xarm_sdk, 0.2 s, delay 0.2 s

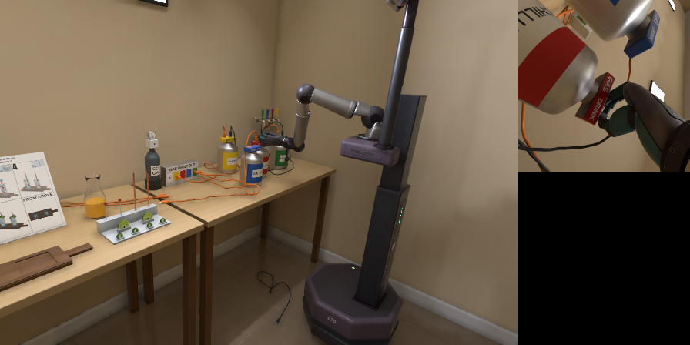R 685 77 1025, 96 -26 10, 26 96 7, 9, tips 10 36 124, 24 59 125, 6 61 125, -10 43 56, -22 42 51. Base. Camera -448 1542 1390, 58 -75 -30, -77 -63 7
arm.set_servo_cartesian([685.0, 77.1, 1024.6, 35.0, 83.1, 19.8])
arm.set_gripper_position(82)
arm.move_thumb(10.1, 35.6, 123.6)
arm.move_index(23.5, 59.1, 125.2)
arm.move_middle(6.2, 60.7, 125.1)
arm.move_ring(-10.3, 43.0, 56.1)
arm.move_little(-21.9, 41.8, 51.2)
base.move(0.0, 0.0, 0.0)

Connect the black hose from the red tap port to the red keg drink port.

arm.set_servo_cartesian([684.0, 77.4, 1015.1, 33.2, 83.3, 18.0])
arm.set_gripper_position(0)
arm.move_thumb(18.0, 63.6, 111.2)
arm.move_index(21.5, 46.7, 120.6)
arm.move_middle(5.8, 45.8, 118.2)
arm.move_ring(-10.4, 43.3, 55.9)
arm.move_little(-21.3, 41.3, 51.5)
base.move(0.1, 0.1, 0.0)
